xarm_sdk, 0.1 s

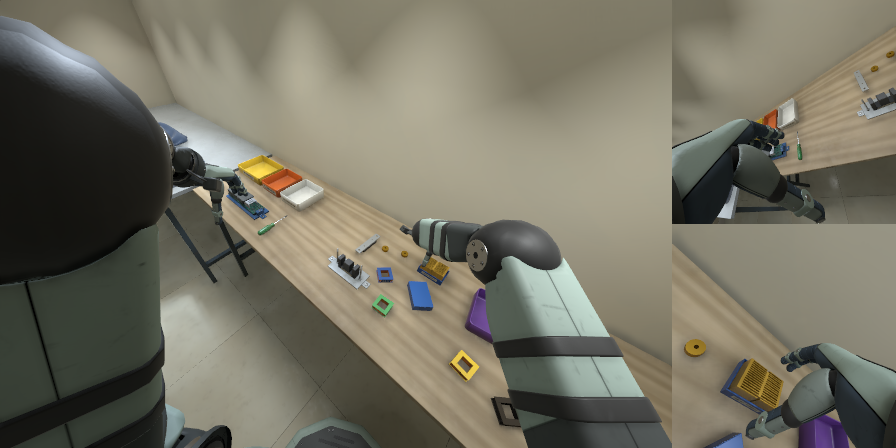R 647 -196 104, 0 0 -100, 72 -69 0, 76, tips 13 -5 105, 20 84 106, 6 83 106, -9 34 55. L 461 321 379, 0 0 -100, -100 0 0, 81, tips 13 10 103, 18 -89 104, 3 -89 105, -11 -90 102. Base. Camera 135 18 684, 71 15 -69, 21 -98 0
right.set_servo_cartesian([646.8, -195.6, 103.7, 179.9, 0.3, 46.3])
right.set_gripper_position(803)
right.move_thumb(12.6, -5.2, 104.6)
right.move_index(20.2, 83.9, 105.5)
right.move_middle(5.6, 83.2, 105.5)
right.move_ring(-8.8, 33.9, 55.3)
left.set_servo_cartesian([460.7, 321.2, 378.9, 179.9, 0.0, -90.0])
left.set_gripper_position(850)
left.move_thumb(12.6, 10.3, 103.3)
left.move_index(17.7, -89.0, 104.3)
left.move_middle(3.4, -89.5, 105.3)
left.move_ring(-10.5, -90.1, 102.1)
base.move(0.0, 0.0, 0.0)

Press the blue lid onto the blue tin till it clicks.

right.set_servo_cartesian([608.6, -185.3, 107.7, 179.9, 0.3, 30.8])
right.set_gripper_position(818)
right.move_thumb(12.6, -5.7, 104.6)
right.move_index(20.1, 84.0, 105.6)
right.move_middle(5.5, 84.1, 105.4)
right.move_ring(-8.8, 33.9, 55.4)
left.set_servo_cartesian([460.9, 321.5, 378.8, 179.9, -0.1, -90.0])
